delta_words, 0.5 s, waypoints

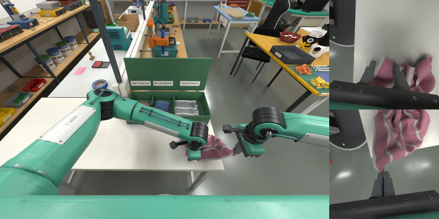R 303 513 219, 0 100 1, 2 -1 100, 2. L 123 620 246, 0 100 3, 1 -3 100, 39. Base. Head 0 49. Camera 635, 0 75 66, 100 0 0

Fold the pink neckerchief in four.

R right 1 up 5 open 3 L down 3 tipaway 0 B500500500
